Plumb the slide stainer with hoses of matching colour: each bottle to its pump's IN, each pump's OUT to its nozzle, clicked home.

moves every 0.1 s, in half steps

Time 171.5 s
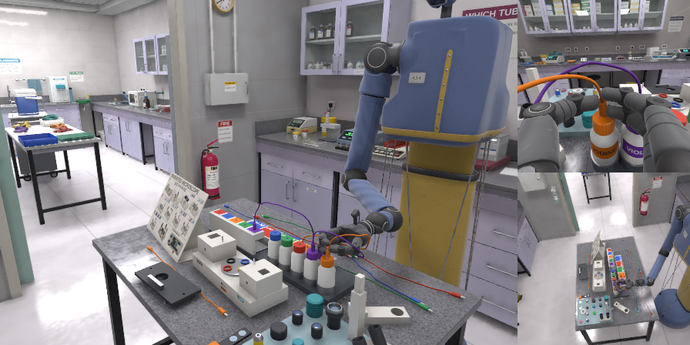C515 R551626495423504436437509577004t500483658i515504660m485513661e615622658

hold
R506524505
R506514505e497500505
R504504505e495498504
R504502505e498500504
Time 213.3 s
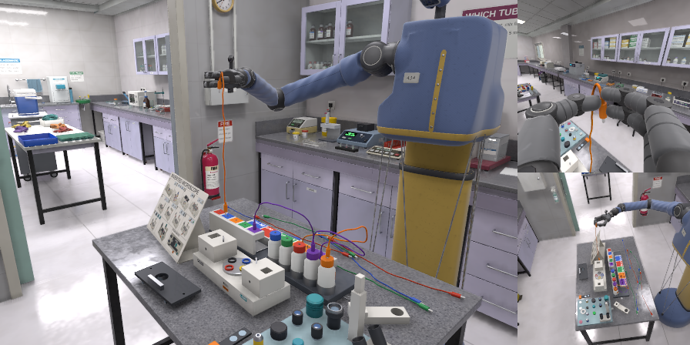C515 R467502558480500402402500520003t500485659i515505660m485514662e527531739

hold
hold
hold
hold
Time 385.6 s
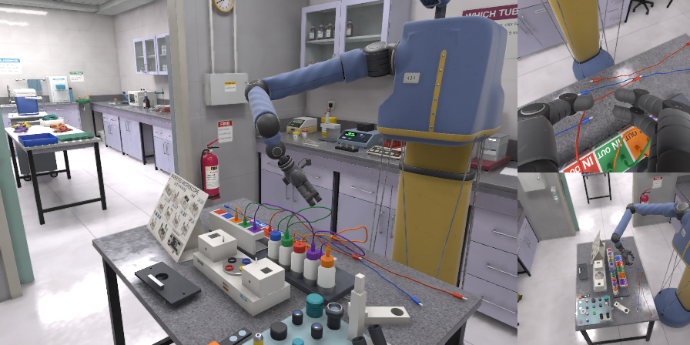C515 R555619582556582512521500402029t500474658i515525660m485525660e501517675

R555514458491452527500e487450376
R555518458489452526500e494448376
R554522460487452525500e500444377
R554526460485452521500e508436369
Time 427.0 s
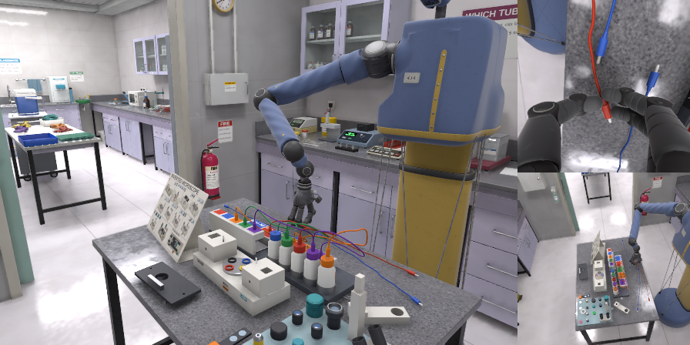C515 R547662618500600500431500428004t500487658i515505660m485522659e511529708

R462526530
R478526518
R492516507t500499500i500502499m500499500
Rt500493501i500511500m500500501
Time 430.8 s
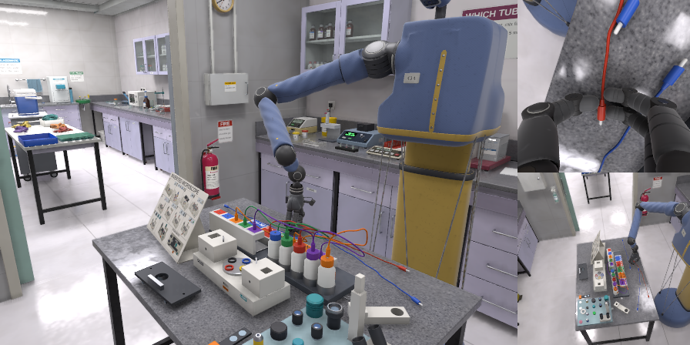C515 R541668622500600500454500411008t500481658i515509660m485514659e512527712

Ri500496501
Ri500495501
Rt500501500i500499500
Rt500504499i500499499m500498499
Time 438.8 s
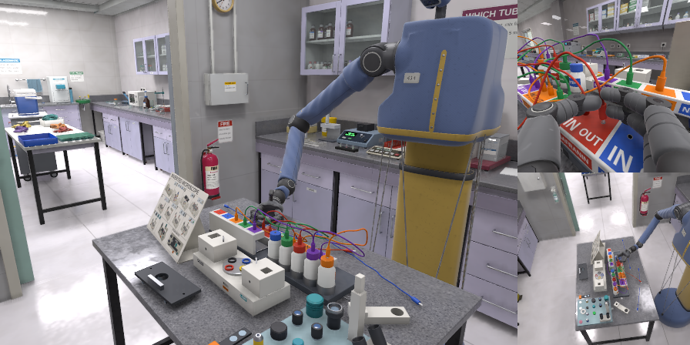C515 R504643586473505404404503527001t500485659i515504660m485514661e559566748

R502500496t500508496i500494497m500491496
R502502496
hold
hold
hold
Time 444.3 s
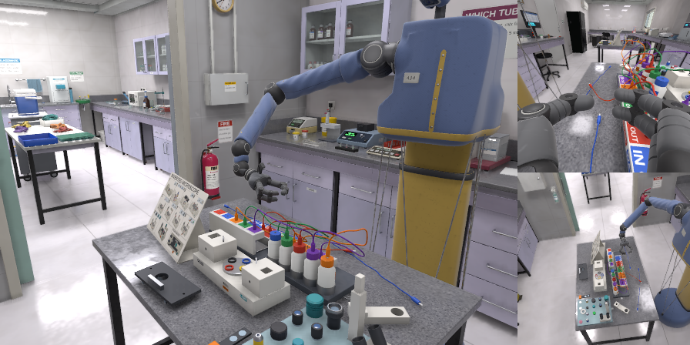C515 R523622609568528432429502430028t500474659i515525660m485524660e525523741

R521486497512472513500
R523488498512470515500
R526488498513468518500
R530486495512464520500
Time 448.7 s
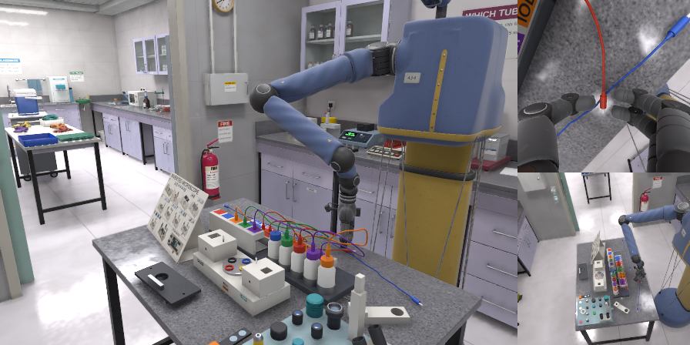C515 R584659568500600500532500595024t500477658i515523660m485523660e508522625

R507530499502492501500t500501499i500499499m500499499
R505532498t500504498i500496498m500495498
R503532499t500496502i500501501m500501501
R504526502t500501500i500498500m500498500
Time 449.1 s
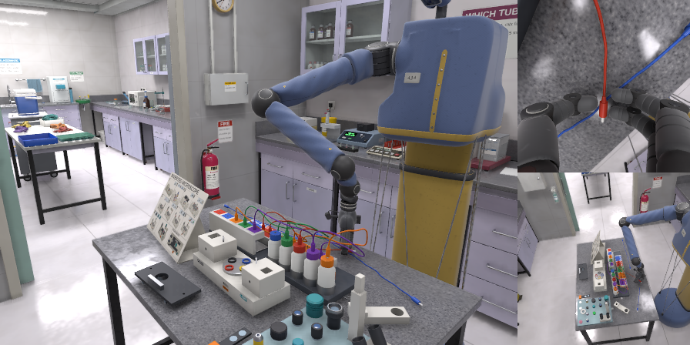C515 R584667568500600501530499595019t500479657i515521659m485520659e510526624

R504518502t500498502i500501502m500501502
R503508499t500499501m500501501
hold
hold
Ri500502504
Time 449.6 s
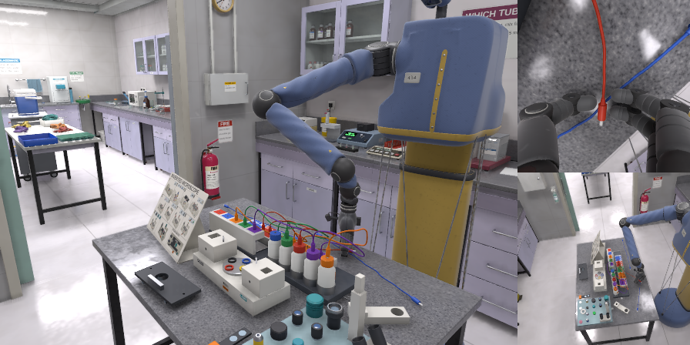C515 R584668568499600501530499595020t500478658i515520657m485521660e510528624

R501502498t500504500i500503503m500496500
Rt500505500
Rm500495500
Rt500504500m500495500
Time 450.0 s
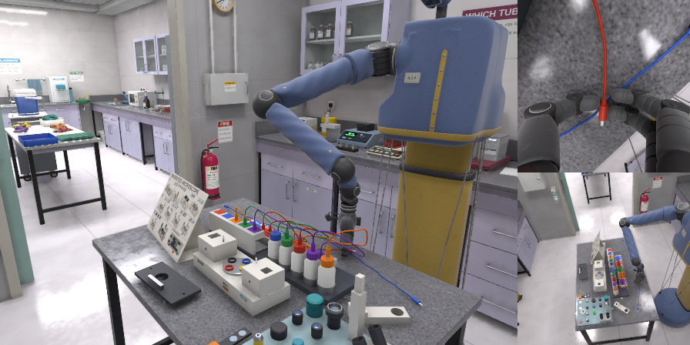C515 R584668568499600501530499595014t500483658i515521658m485517660e510528624

Rm500495500
Rt500498500m500495500
Rt500500499i500500502m500498499
Rt500504498i500498501m500497498
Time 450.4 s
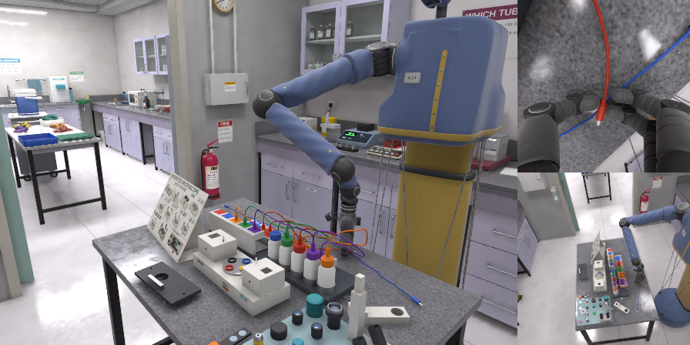C515 R584668568499600501530499595013t500482658i515521658m485513660e510528624

R503502499t500507496i500496500m500496497
R503498499
R503494499t500505498
R501486498i500497500m500495498e493488505
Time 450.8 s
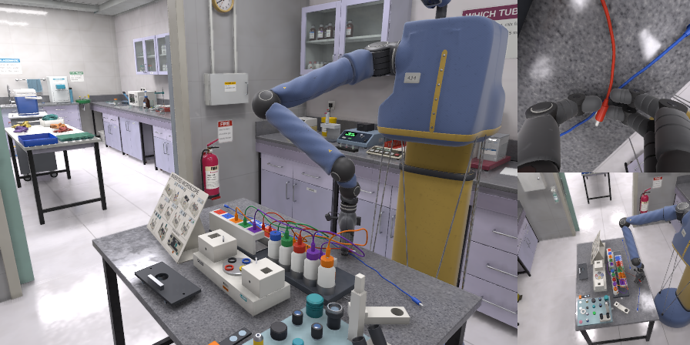C515 R584667568500600501530500595008t500486657i515518658m485513659e510528624

R503478499e491482504
R503474499t500505498m500494498e493484505
R504476500i500498500e492486507
R504480500e492488507
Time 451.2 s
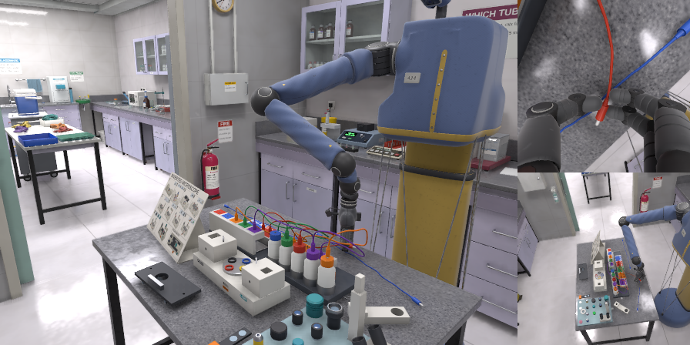C515 R584663568500600500530500595007t500486657i515518658m485513660e509524624

R502486501i500497500e495492504
R500492500e495494506
Re497498505
hold
hold
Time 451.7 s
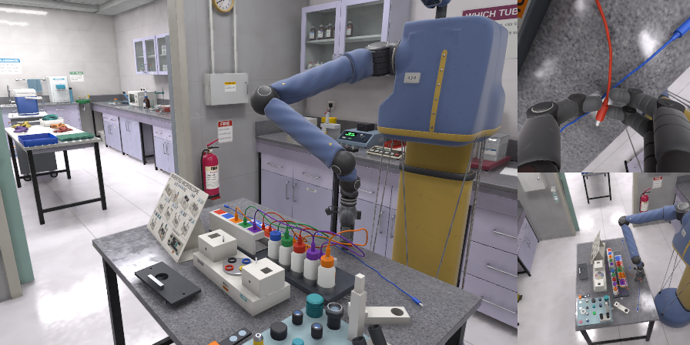C515 R584661568500600500530500595007t500486657i515517659m485513660e509523624

R503484499
R500468496500504500500
R493450487500520500500
R487436482500538500500
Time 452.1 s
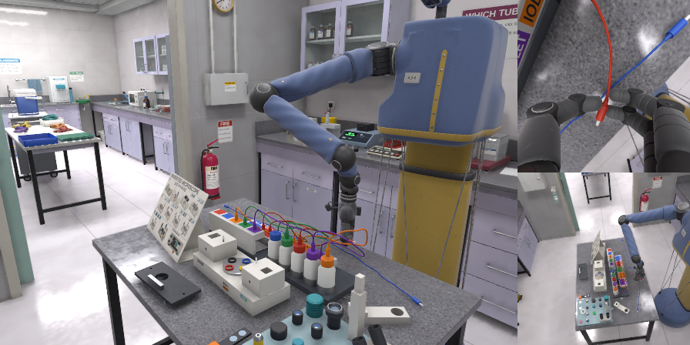C515 R583655567500600500536500593007t500486657i515517659m485513660e507520624

R478424473500552500500e485452508
R470418467502560501500
R465416462503562499500
R462416465503562499500
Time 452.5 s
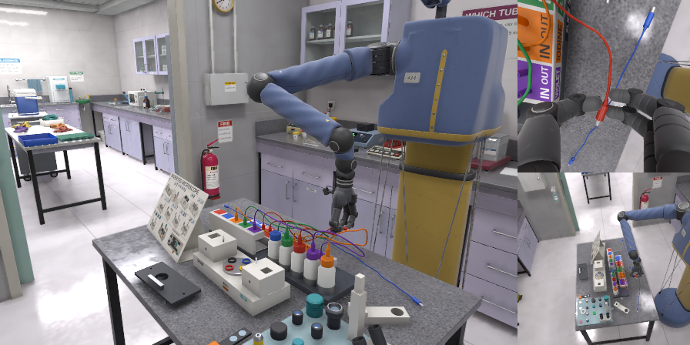C515 R577638560500600500571500570007t500486657i515517659m485513660e505510626

R456416467502560501500
R454416467502560501500
R453416469502560501500e488446514
R452418471506560501500
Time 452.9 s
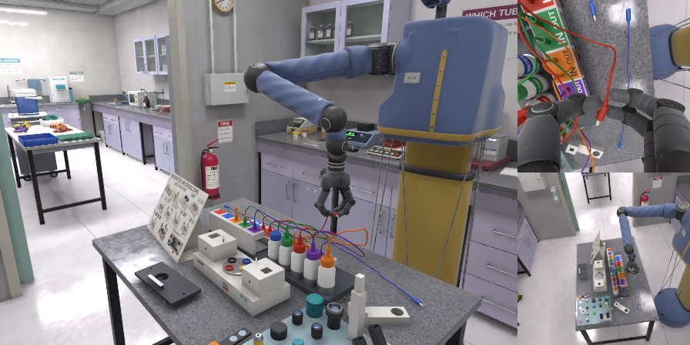C515 R566620553501600501595499531007t500486657i515517659m485513660e502499629

R454426476515556501500
R455430477522554500500e506440467
R455434482526552498500
R454436485530550495500e517388448
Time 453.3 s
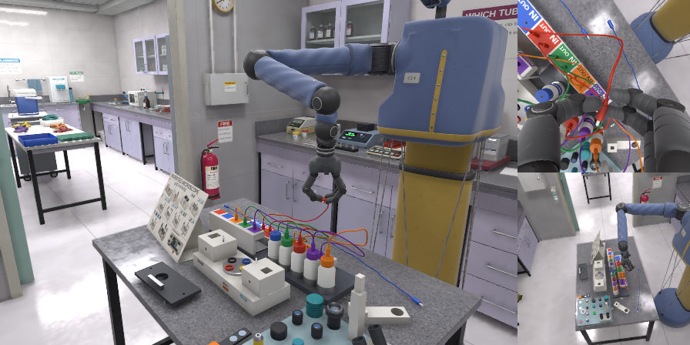C515 R556605548504599514599497490007t500486657i515517659m485513660e502487625

R453442492529550492500e523364446
R446436491530552490500e524374456
R448442496528550485500e520416474
R449448499525546481500e515440483
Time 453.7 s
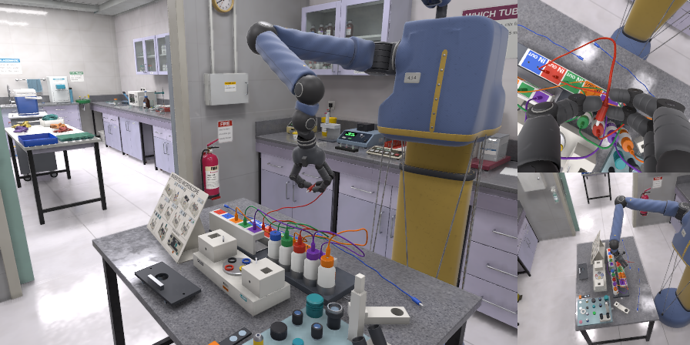C515 R545593547521593529588495453007t500486657i515517659m485513660e507462616

R448454505523546480500e506470496
R452456507522546480500e502488501
R453460509519544476500e500494504
R453462512515544474500e495502513
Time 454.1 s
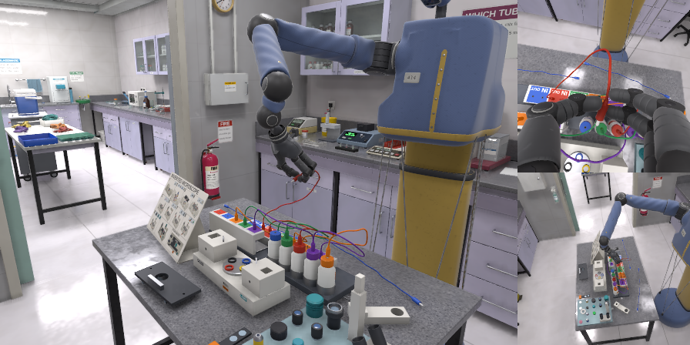C515 R534583549546583532566492425007t500486657i515517659m485513660e507456618

R455466518514544473500e492506521
R454468519511542474500e490510524
R455472522509542473500e485524535
R456476525507542472500
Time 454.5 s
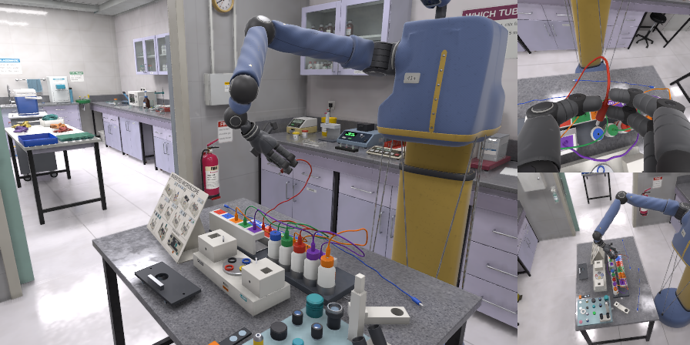C515 R524576552570569519536489407007t500486657i515517659m485513660e504458627

R457480527503542472500e479538559
R460482527501542471500e480538571
R460486529498540472500
R461490532498540474500
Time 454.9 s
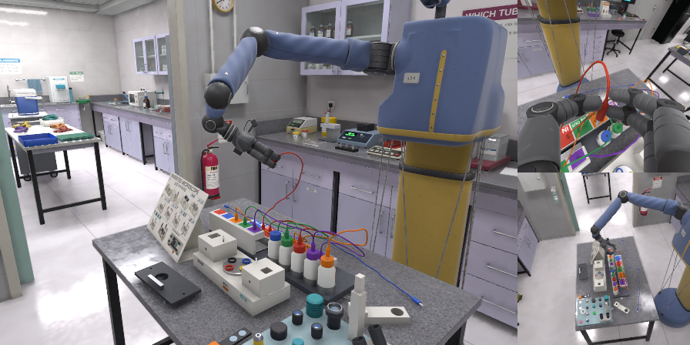C515 R514572557585552496503486401007t500486657i515517659m485513660e498467645

R460490534495542475500
R462494535492542476500
R464496536489540477500
R468498533490538479500
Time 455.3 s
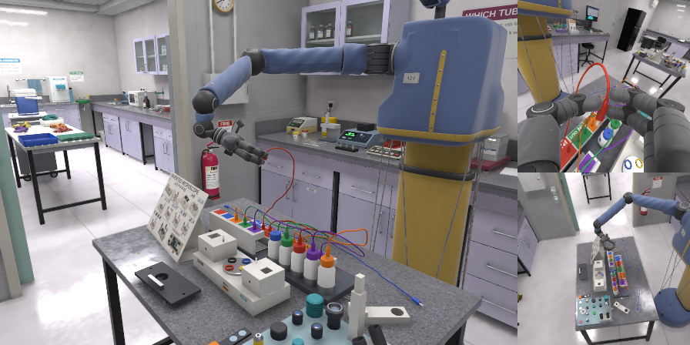C515 R505570564588536468472484405007t500486657i515517659m485513660e496486675

R471502530491534482500e520576620
R476504526489532486500e524562611
R479502523490530488500e527554601
R479502523489528490500e530550591
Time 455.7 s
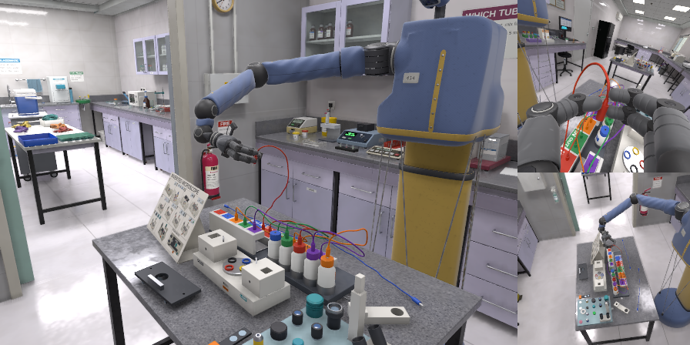C515 R498571569581524447450483415007t500486657i515517659m485513660e501499700

R481506524489526490500e532552582
R479506523489526490500e533544577
R482508522490526493500e533536573
R485508521490526493500e534536566
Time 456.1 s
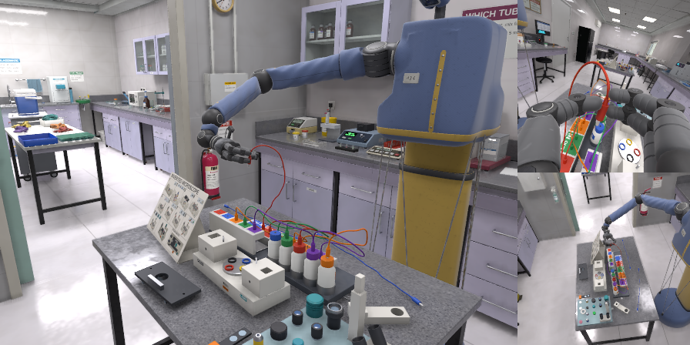C515 R493572575572514432434481427007t500486657i515517659m485513660e508507717

R485508521490524493500e534532557
R484510523491524495500e530530551
R485512521491526495500e528528546
R483512520493526496500e529524544
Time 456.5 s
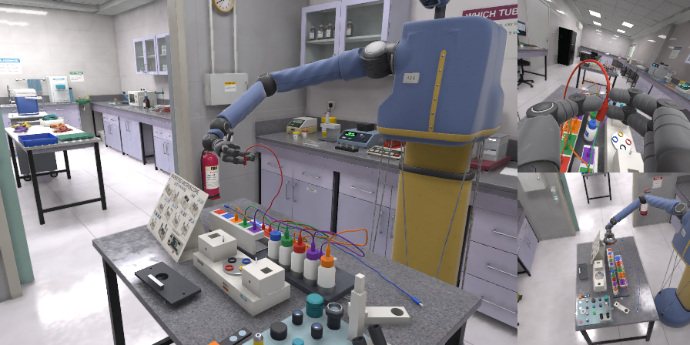C515 R488575579559508420422480440007t500486657i515517659m485513660e515511729

R480514526495528497500
R477520531496530500500
R474524534497534501500
R470530541497540501500
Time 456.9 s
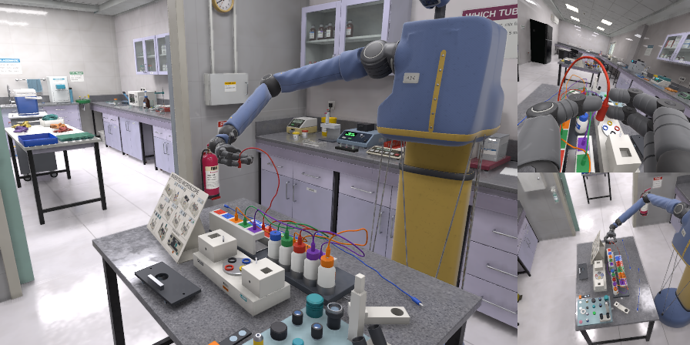C515 R482579586541505409411479459007t500486657i515517659m485513660e521512739

R467538546499544502500
R464546549498546504500
R466550545498548504500
R466556545499548502500
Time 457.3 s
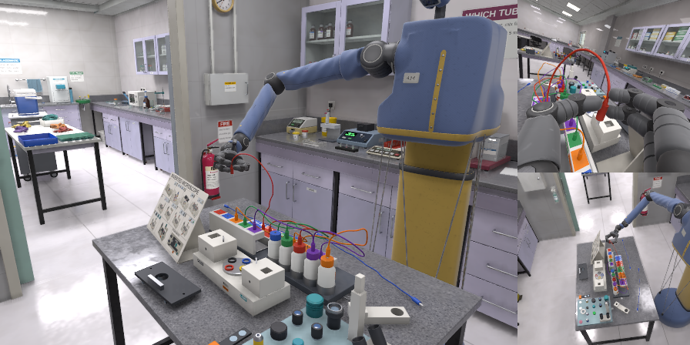C515 R472589595509505401403477490007t500486657i515517659m485513660e526510747

R468560544499548502500
R470566541498548504500
R472570537500548504500e508546493
R471576535501542503500
